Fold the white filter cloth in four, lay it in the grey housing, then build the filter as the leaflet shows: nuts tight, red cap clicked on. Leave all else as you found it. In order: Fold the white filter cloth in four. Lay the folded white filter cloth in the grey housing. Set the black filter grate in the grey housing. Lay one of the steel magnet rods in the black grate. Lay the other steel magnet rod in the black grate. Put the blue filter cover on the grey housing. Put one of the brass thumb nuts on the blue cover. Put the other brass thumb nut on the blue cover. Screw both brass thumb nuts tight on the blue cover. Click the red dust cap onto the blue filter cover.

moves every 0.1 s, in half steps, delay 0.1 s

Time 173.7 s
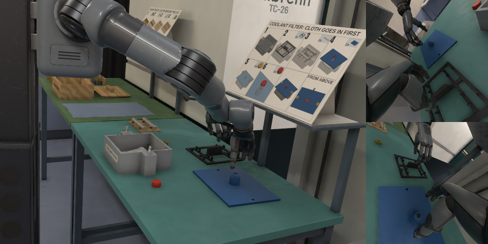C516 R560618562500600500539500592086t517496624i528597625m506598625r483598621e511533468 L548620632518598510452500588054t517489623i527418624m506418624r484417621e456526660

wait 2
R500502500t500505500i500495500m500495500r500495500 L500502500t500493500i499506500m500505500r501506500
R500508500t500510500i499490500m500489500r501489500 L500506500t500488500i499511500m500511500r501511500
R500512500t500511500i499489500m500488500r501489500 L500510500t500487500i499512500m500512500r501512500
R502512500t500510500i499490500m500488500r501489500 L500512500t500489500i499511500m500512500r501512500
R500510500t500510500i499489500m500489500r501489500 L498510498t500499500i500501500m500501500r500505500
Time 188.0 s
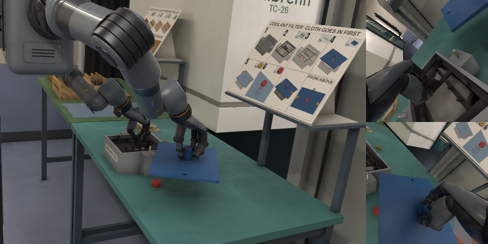C516 R517603529501600500574499567027t517523623i525567625m506565625r486559621e477516434 L472621594495598520407503463006t517465623i524442625m506443625r487445621e387563638

L498510500
L500510498
L500510498
L500510500e506500502
L498510500
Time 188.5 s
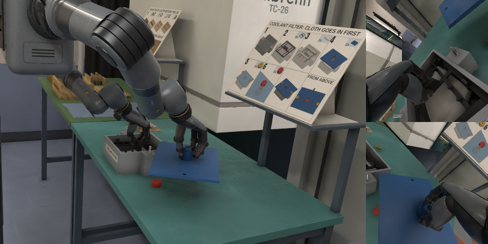C516 R517603529501600500574499567027t517523623i525567625m506565625r486559621e477516434 L472623593495598520407502463006t517465623i524442625m506443625r487445621e387564637

L498510500t502470486m500508496r500506497
L498510500
L498510500
L500512500
L500512500
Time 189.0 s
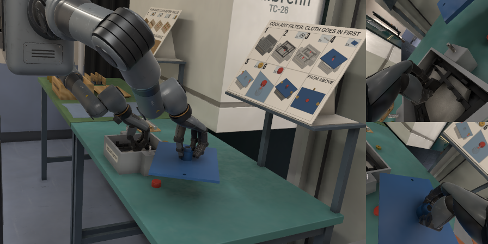C516 R517603529501600500574499567027t517523623i525567625m506565625r486559621e477516434 L472627594495598520407503463006t517465623i524442625m506443624r487445621e387564637

L498498500
hold
L500500500
hold
hold
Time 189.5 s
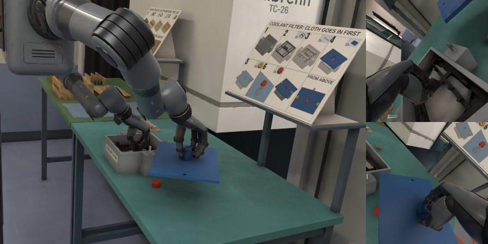C516 R517603529500600500574499567027t517523623i525567625m506565625r486559621e477516434 L472627594495598520407502463006t516465623i524443624m506443624r487445621e387564637

hold
Lt502476490i499516493m500506497r500504498
L498498500t501490497i500506498m500502499r500501499
L498472500t500501500i500499500m500499500r500499500
L498440502t500501500i500499500m500499500r500499500
L499416510t499501500i500499500m500498500r500498500
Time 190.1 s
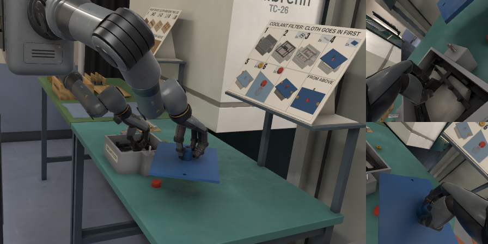C516 R517603529500600500574499567027t517523623i525567625m506565625r486559621e477516434 L472625593495598520407502463008t517467623i525441625m506443624r487444621e387564637

L498412524500498500500t500501500i500498500m500498500r500497500e498472528
L495438557498498500500t500504500i500495500m500494500r499494500e479458542
L491470587496498498500t500510500i501490500m500489500r499491500e454448548
L488492603494498498500t500514500i501486500m500486500r499487500e441442545
L489496605494498498500t500512500i501488500m500487500e443436541
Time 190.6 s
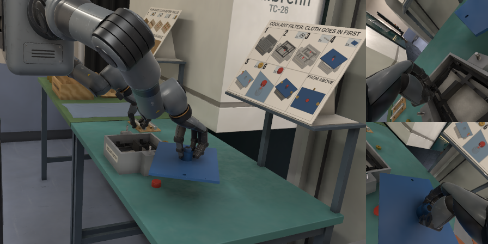C516 R517604529500600500574499567027t517523623i525567625m506565625r486559621e477516434 L471607608495598517408502462025t517474623i525433625m506433624r486436621e378552649

L489498605496498498500r499489500e449436534
L490500603496496498500e454438528
L490500603496496498500m500499500e458440522
Rt503532489m500490496 L490502605496498496500e463440517
L489508605494498496500
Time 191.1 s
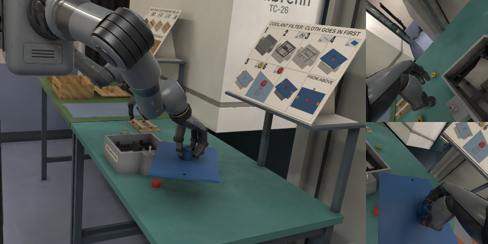C516 R517603529501600500574499567027t517523623i525567625m506565625r486559621e477516434 L468607636496599513408501460044t516484623i526423625m506423624r485423621e366535656

L488514603494496498500
L490518601496496498500
L490522601496498498500
L490524601496498498500
L490524601496498496500
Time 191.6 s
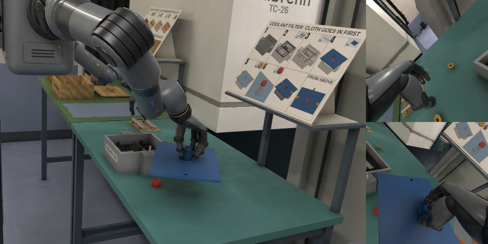C516 R517603529501600500574499567027t516523623i525567625m506565625r486559621e477516434 L465612663497600507409500458044t516484623i526423625m506423624r485423621e362527657

L490524601496498496500
L490524601496496498500e519492507
L490524599496496498500
L492524599496498498500
L492530593496498498500
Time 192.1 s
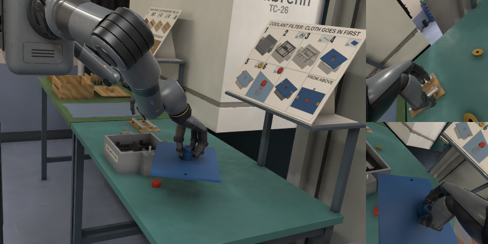C516 R517603529501600500574499567027t516523623i525567625m506565625r486559621e477516434 L463619691499600502410500455044t516484623i526423625m506423624r485423621e368526659

L493532583496498498500
Rt506532489 L494542549
L497544518
L498532502
L498510500
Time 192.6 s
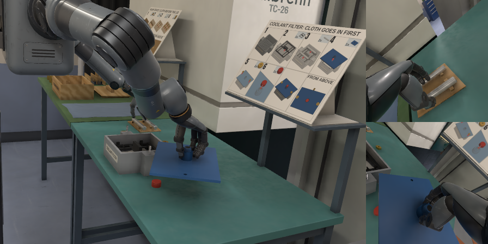C516 R517603529501600500574499567027t517523623i525567625m506565625r486559621e477516434 L462629705500600500411499455044t516484623i526423625m506423624r485423621e376530659

hold
hold
hold
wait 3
L500500498t500497500i500503500m500503500r500502500
L500504498t500495500i499505500m500505500r500505500
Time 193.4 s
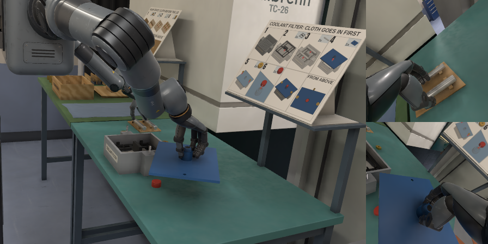C516 R517603529501600500574499567027t517523623i525567625m506565625r486559621e477516434 L462630705500600500411500455044t516484623i526423625m506423624r485423621e376530659

L500510498i500505500m500505500
L500512498t500496500r500504500
L500510496t501496500i500503500
L500510496t500500501i500501500m500501500
L500512496t500498500i500502500m500501500
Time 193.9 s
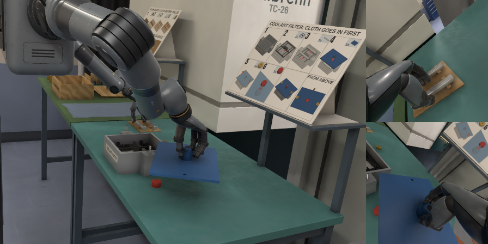C516 R517603529501600500574499567027t517523623i525567625m506565625r486559621e477516434 L462632704500600500411500455033t517478623i526429625m506428624r485428621e377532658

L500510496t500500501i500499500
L500510498t500499500
L500510500500500498500
L500510500
L500510500
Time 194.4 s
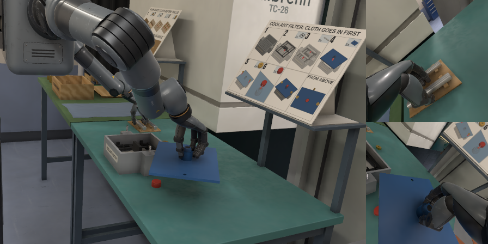C516 R517603529501600500574499567027t517523623i525567625m506565625r486559621e477516434 L462635704500600500411500455031t517477624i526429625m506429624r485428621e378535657

L500512500t500501500
L500512500
L498500500
hold
hold
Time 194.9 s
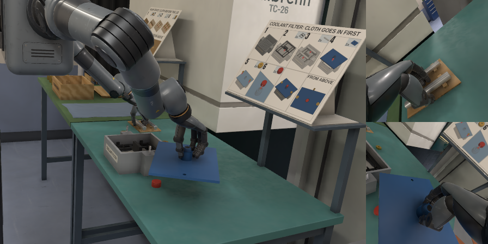C516 R517603529501600500574499567027t517523623i525567625m506565625r486559621e477516434 L462636703500600500411500455032t517478624i526429625m506429624r485428621e378536657

hold
Lt500499500
hold
Lt500496500i500504500m500502500r500502500
Lt500494500i499506500m500505500r500504500
Lr500504500
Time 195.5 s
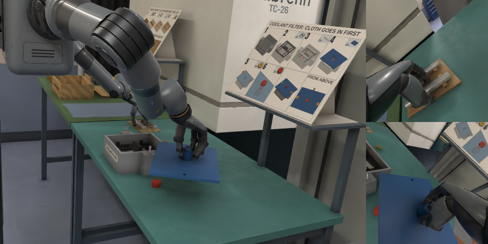C516 R517603529501600500574499567027t517523623i525567625m506565625r486559621e477516434 L462637704500600500411500455032t517478624i526430625m506430624r485429621e378536657

L500500500t500493499i499506499m500505500r500504500
Lt500493499i499506500m500505500r500504500
Lt500495500m500505500r500504500
Lt500501500m500505500r500504500
Li500499500m500505500r500504500
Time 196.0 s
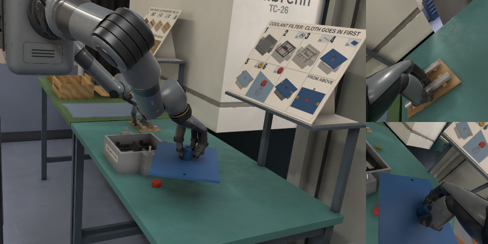C516 R517603529501600500574499567027t517523623i525567625m506565625r486559621e477516434 L462636704500600500411500455017t517472624i525438625m506438625r486436621e378536657

Lt501492498i500506498m500501499r501508500
Lt502483495i499509497m500502498
Lt502477493i499512496m500503498
Lm500504498
Lr500505498
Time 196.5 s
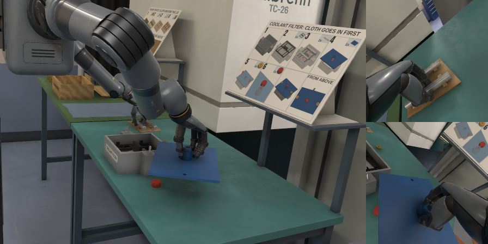C516 R517603529501600500574499567027t517523623i525567625m506565625r486559621e477516434 L462636704500600500411500455015t517471623i525440625m506439624r486440622e378536657

hold
hold
L500468494r500504498
L502440480
L508436449502500498500
L513444415504500496500
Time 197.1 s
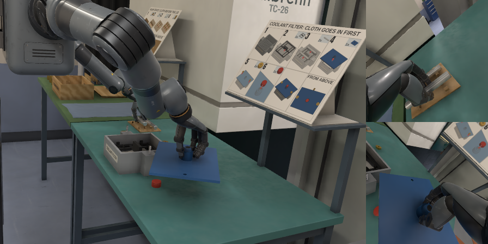C516 R517603530500600500574500567027t517523623i525567625m506565625r486559621e477516434 L463628698501600500411501455015t517471623i525440625m506439624r486441621e371532658

L516450400504500494500
L518454402504500494500
L518458402502500494500
L518458400502500494500
L518458400502500496500
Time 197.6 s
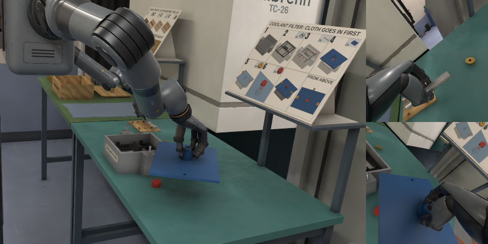C516 R517603529500600500574500567027t517523623i525567625m506565625r486559621e477516434 L468616672506600504411507455015t517471623i525440625m506439624r486441621e361534655

L518460398502500496500e496512494
L518466398502500496500e499520492
L518472396502500494500e507532487
L517482394502502494500e513542483
L517490392504502494500e520554476
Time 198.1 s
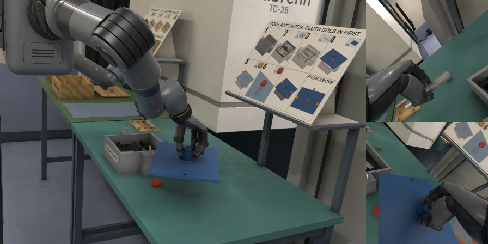C516 R517603529501600500574499567027t517523623i525567625m506565625r486559621e477516434 L473608644511599506412512455015t517471623i525440625m506439624r486441621e361541652

L519494392504500494500e526560472
L519498392502500494500e531562467
L519500392502500496500e537562463
L519500392502500496500e541560459
L517506394504500494500e542558454
